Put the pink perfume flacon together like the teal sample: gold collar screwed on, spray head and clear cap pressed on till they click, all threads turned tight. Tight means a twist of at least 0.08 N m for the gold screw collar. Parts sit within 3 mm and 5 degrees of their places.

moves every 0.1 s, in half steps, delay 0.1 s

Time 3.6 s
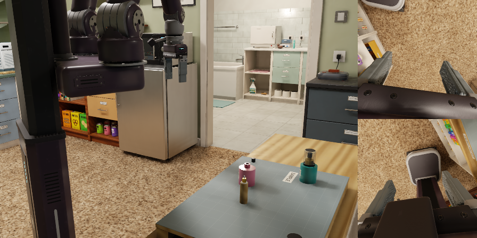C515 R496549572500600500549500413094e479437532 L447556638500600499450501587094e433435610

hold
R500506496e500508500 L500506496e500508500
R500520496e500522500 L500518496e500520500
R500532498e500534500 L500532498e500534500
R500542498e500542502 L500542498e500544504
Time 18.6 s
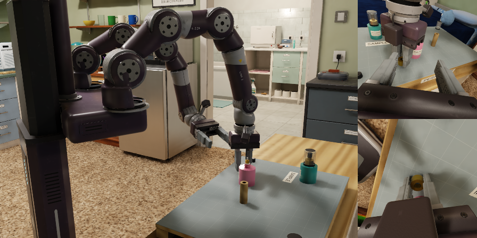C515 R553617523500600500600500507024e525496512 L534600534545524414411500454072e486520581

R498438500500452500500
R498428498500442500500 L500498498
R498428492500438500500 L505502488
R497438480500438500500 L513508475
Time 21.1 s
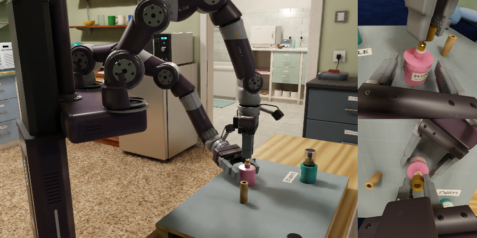C515 R552599503500600501535499594024e518480497 L552616501544524414411500454072e488544558

L502502492
hold
L498498500
L498498500500500500470
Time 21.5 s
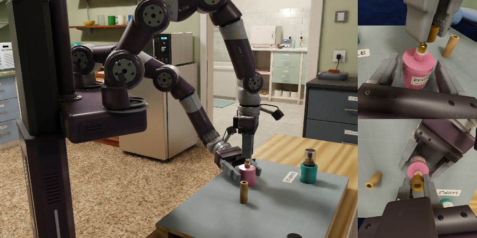C515 R552599503500600501535499594024e518480497 L552616500545524414411500454072e488545557

hold
hold
hold
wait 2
R498510502
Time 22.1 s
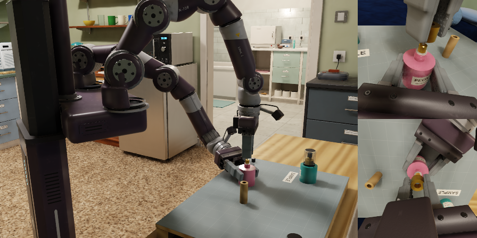C515 R552599503500600501535499594024e518480497 L552616500545524414411500454050e488545557

R498522502
R498522502
R498516502
R498508502
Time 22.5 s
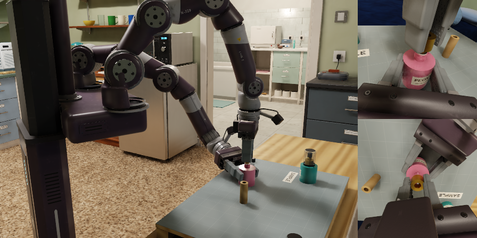C515 R552603503500600501535499594024e521484498 L552616500545524414411500454050e488545557

hold
hold
R496498498
R498498498
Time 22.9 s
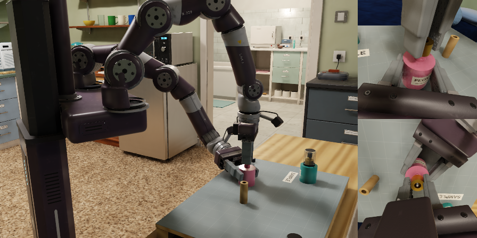C515 R552604503500600501535499594024e521484498 L552616500545524414411500454050e488545557

R500498500
R500500502
hold
R496500502
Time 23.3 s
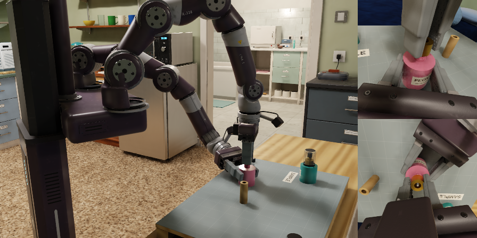C515 R552604503500600501535499594024e521485498 L552616500545524414411500454050e488545557

hold
R498498500
R498498498
R500498498
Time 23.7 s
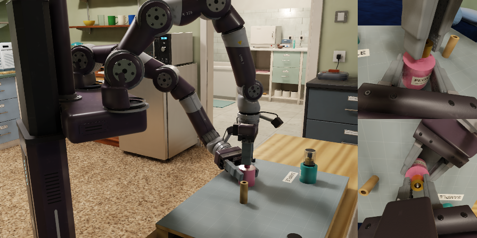C515 R552605503500600501535499594024e521485498 L552616500545524414411500454050e488545557

R500498502
hold
R496498502
hold
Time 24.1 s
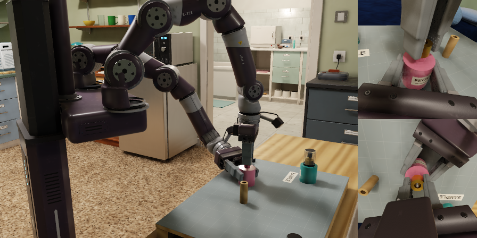C515 R552605503500600501535499594024e521485498 L552616500545524414411500454050e488545557

R496498500
hold
R498498500
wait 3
R498500500
hold
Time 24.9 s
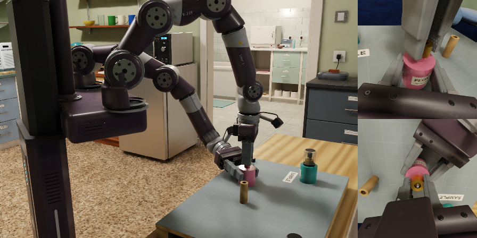C515 R552605503500600501535499594024e521485498 L552616500545524414411500454050e488545557

R498500500
hold
R498500500
R500502500
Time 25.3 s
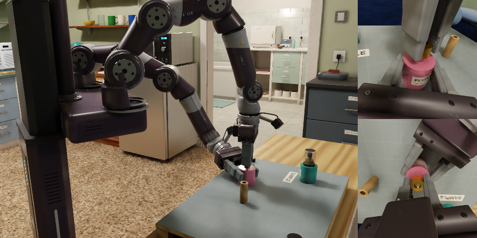C515 R552605503500600501535499594024e522485498 L552616500545524414411500454050e488545557

R498506500
hold
R498500502
hold
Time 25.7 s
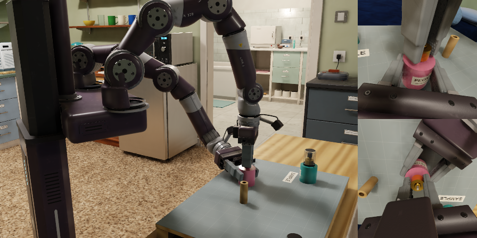C515 R552606503500600501535499594024e522486498 L552616500545524414411500454050e488545557

hold
R498500500500524500500
R498500500500568500500
R498500500500598500500
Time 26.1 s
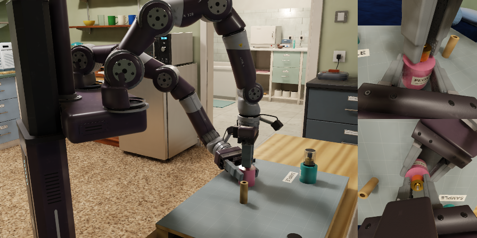C515 R552607503500600501549500587024e522486498 L552616500545524414411500454050e488545557

R498500500500606500500
R498500500500608500500
R498500500500608500500
R498500500500608500500
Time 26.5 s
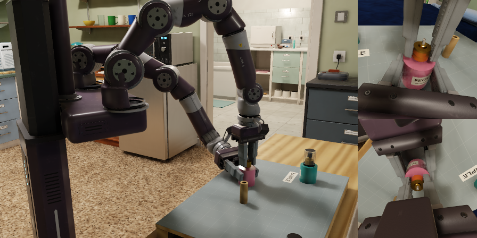C515 R552607503500600501597500525024e522486498 L552616500545524414411500454050e488545557

R498500500500608500500
R498498500500608500500
R498500500500608500500
R498500500500606500500
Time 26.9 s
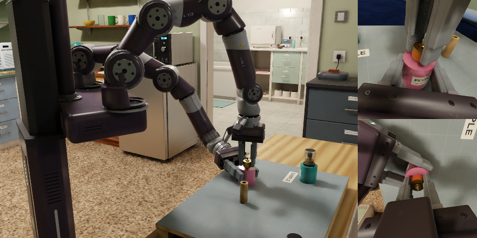C515 R552607503500600500584500445024e522486498 L552616500545524414411500454050e488545557

R498500500500606500500
R498500500500606500500
R498500500500606500500
R498500500500608500500
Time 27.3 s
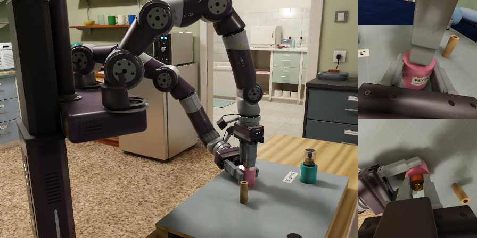C515 R552607503500600500517500402024e522486498 L552616500545524414411500454050e488545557

R498500500500608500500
R498500500500606500500
R498498500500606500500
R498500500500606500500
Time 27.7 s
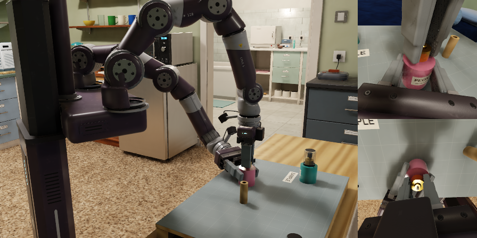C515 R552607503500600500439500420024e522487498 L552616500545524414411500454050e488545557

R498500500500606500500
R498500500500608500500
R498500500500608500500
R498500500500606500500
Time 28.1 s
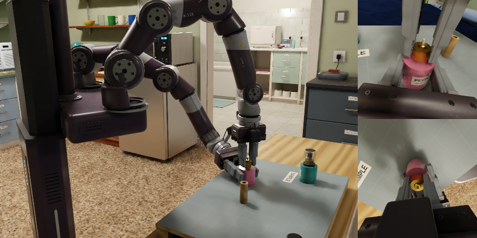C515 R552607503500600500400500491024e522487498 L552616500545524414411500454050e488545557

R498498500500606500500
R498500500500606500500
R498500500500606500500
R498500500500582500500
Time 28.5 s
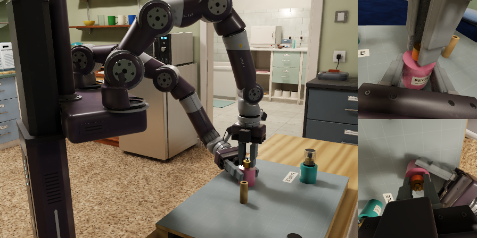C515 R552607503500600501425499566024e522487498 L552616500545524414411500454050e488545557

R498500500500540500500
hold
hold
R498500500500498500510
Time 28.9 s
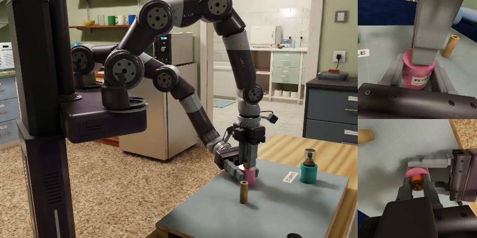C515 R552607503500600501447499585024e522487498 L552616500545524414411500454050e488545557

R498500500500498500508
hold
hold
R496498502500492498500
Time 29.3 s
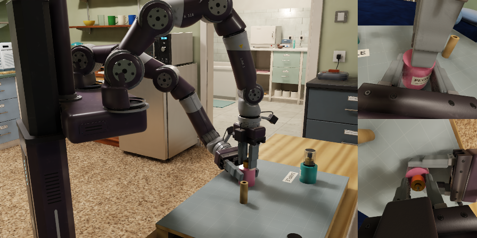C515 R552607503500600501446499584032e522487498 L552616500545524414411500454050e488545557

R496498502500454498500
R498496500500412500500
R498496500500394500500
R498498500500392500500
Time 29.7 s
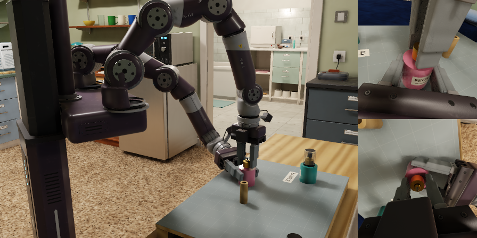C515 R552607503500600501415500552032e522487498 L552616500545524414411500454050e488545557

R498498500500392498500
R498498500500392498500
R498498500500392500500
R498498502500392500500
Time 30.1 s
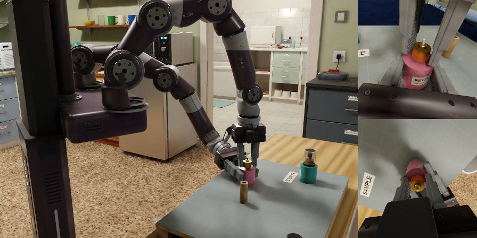C515 R552607503500600501404500472032e522487498 L552616500545524414411500454050e488545557

R498498502500392500500
R498498500500392498500
R498498500500392498500
R498496500498392500500
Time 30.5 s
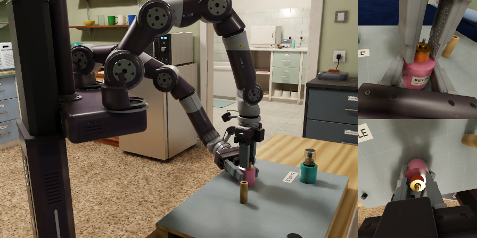C515 R552607503500600501457501410032e522487498 L552616500545524414411500454050e488545557

R498498500498392500500
R498498502500392500500
R498498500500392500500
R498498500500392498500
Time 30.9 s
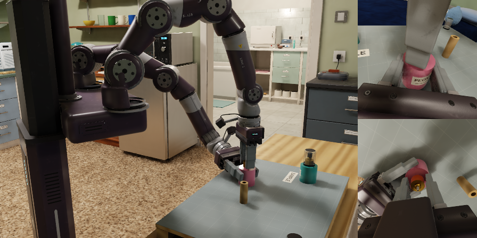C515 R552607503500600500538501407032e522487498 L552616500545524414411500454050e488545557

R498498500500392498500
R498498500500392500500
R498498500500392500500
R498498500500392500500
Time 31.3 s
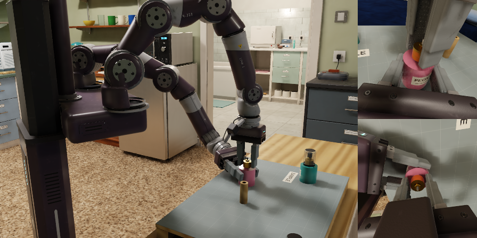C515 R552607503500600501594501466032e522487498 L552616500545524414411500454050e488545557

R498498502500392498500
R498498502500392498500
R498496500500392498500
R498498500500392498500
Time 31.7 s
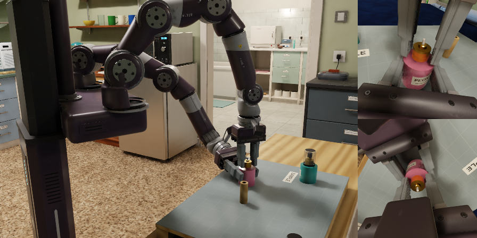C515 R552607503500600501588500547032e522487498 L552616500545524414411500454050e488545557

R496498500498392500500
R498498500498400500500
R498498500500438498500
hold
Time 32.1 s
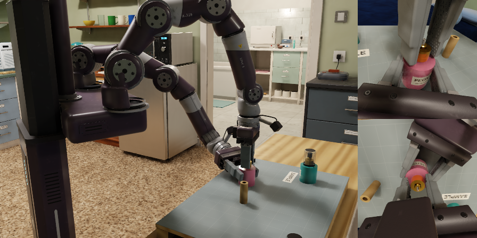C515 R552607503500600500531500595032e521487498 L552616500545524414411500454050e488545557

R498498500500498500500
R498498502500500500467
hold
R498498500
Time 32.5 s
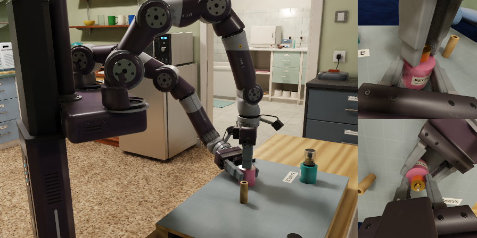C515 R552607503500600500528500596025e521487498 L552616500545524414411500454050e488545557

hold
R498500500500508500500
R498500500500548500500
R498500500500588500500
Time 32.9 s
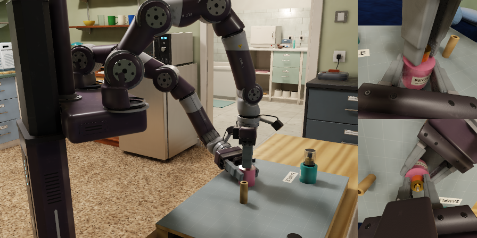C515 R552607503500600500535500594025e522487498 L552616500545524414411500454050e488545557

R498498500500604500500
R498498500500608500500
R498498500500610500500
R498498500500608500500
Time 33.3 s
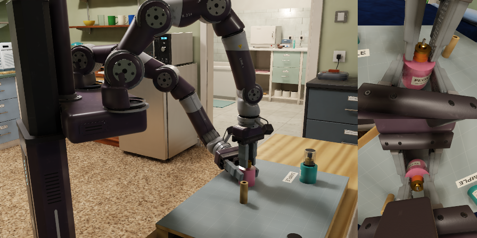C515 R552607503500600500592500540025e521487498 L552616500545524414411500454050e488545557

R498498500500608500500
R498498500500608500500
R498498500500608500500
R498498500500608500500
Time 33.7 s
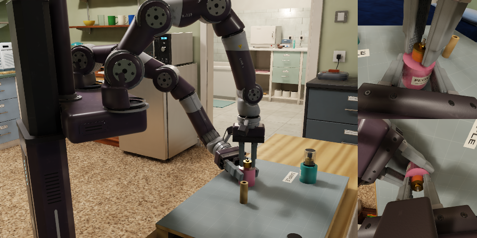C515 R552607503500600500591500459025e521487498 L552616500545524414411500454050e488545557

R498498500500608500500
R498498500500608500500
R498498500500608500500
R498498500500608500500
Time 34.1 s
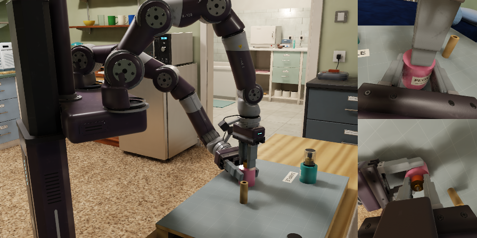C515 R552607503500600500531500405025e522487498 L552616500545524414411500454050e488545557

R498498500500608500500
R498498500500608500500
R498498500500608500500
R498498500500608500500
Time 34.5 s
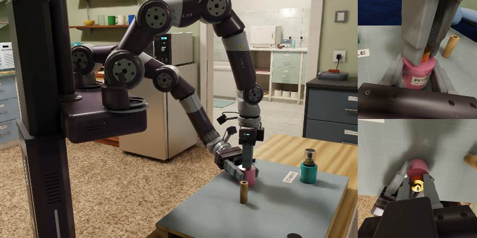C515 R552607503500600500451500413025e522487498 L552616500545524414411500454050e488545557

R498498500500608500500
R498498500500608500500
R498498500500608500500
R498498502500608500500
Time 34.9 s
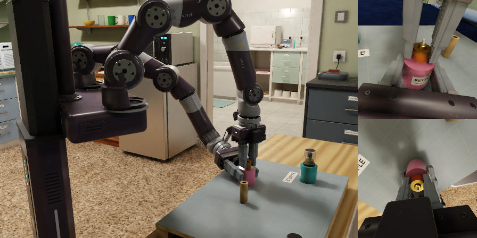C515 R552607503500600501402500478025e522487498 L552616500545524414411500454050e488545557

R498496502500608500500
R498496500500608500500
R498496500500608500500
R498496500500602500500
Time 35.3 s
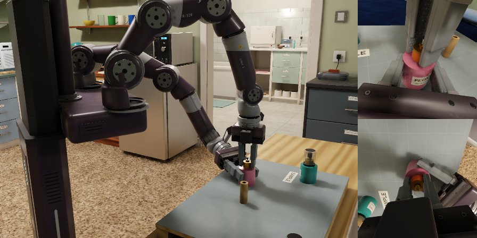C515 R552607503500600501418499558025e522487498 L552616500545525414411500454050e488545557

R498496500498562500500
R498496500498520500500
hold
R498496500500500500500
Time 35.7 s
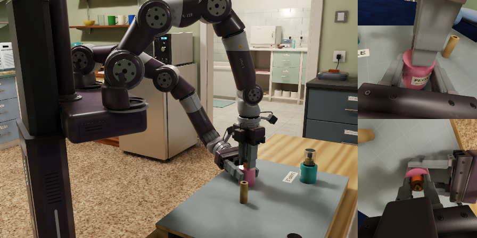C515 R552607503500600500446500584025e522487498 L552616500545524414411500454050e488545557

hold
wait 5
R496494500
hold
hold
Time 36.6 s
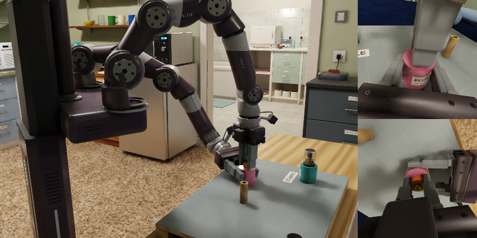C515 R552607503500600501446500584025e522487498 L552616500545524414411500454050e488545557

R498496500500500500510
R498496500500500500508
hold
hold
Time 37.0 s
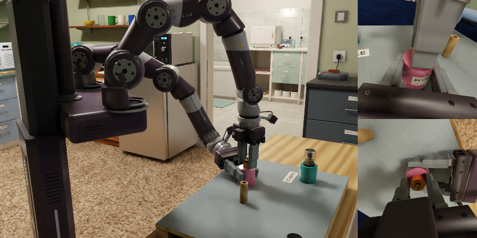C515 R552607503500600501446500584033e521487498 L552616500545524414411500454050e488545557

R498498502500492500500
R498498502500454500500
R498498500500414500500
R498498500500396500500
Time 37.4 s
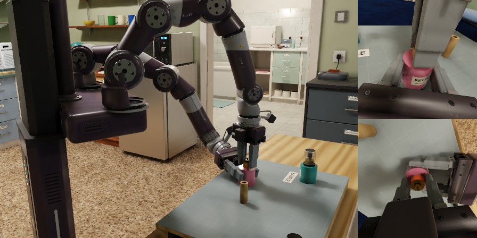C515 R552607503500600501427499568033e522487498 L552616500545524414411500454050e488545557

R498498500500392498500
R498498500500390498500
R496498500500392500500
R496498500500392500500
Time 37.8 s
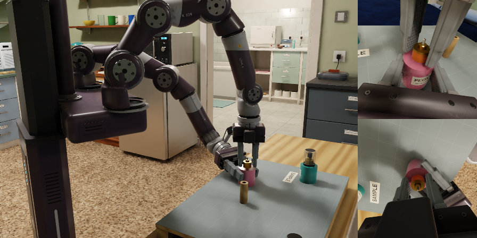C515 R552607503500600501400500492033e521487498 L552616500545524414411500454050e488545557

R498498500500392500500
R498498500500392500500
R498498502500392498500
R498498502500392498500
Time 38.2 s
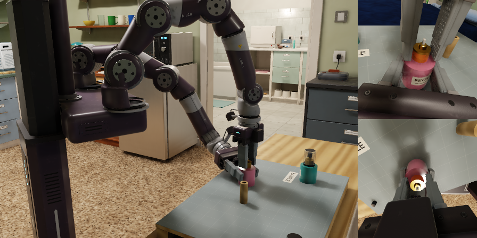C515 R552607503500600501439500421033e521487498 L552616500545524414411500454050e488545557

R498496500500392500500
R498496500500392500500
R500498500500392498500
R500498500498392498500
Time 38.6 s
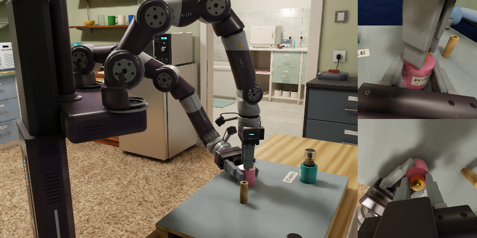C515 R552607503500600501518501402033e521487498 L552616500545524414411500454050e488545557

R498498500498392500500
R498498502500392500500e508498502 Le502502500
R498498500500392500500
R496498500500392498500
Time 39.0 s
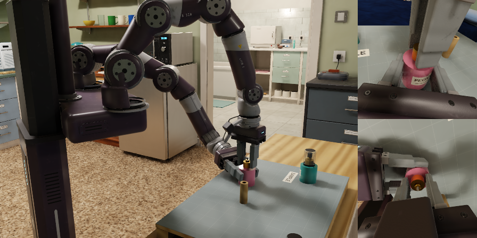C515 R552607503500600501585501447033e522487498 L552616500545524414411500454050e488545557

R496498500500392498500
R498498500500392500500
R498498500500392500500
R498498500500392498500
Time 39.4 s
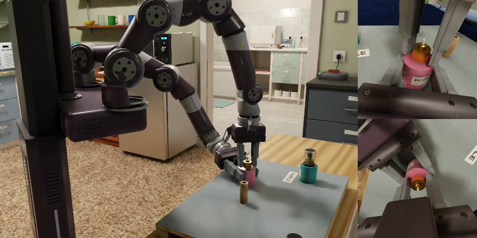C515 R552607503499600501596500528033e522487498 L552616500545524414411500454050e488545557

R498498500500392498500
R498498500500392498500
R498498502500400500467
R498498502500438500500
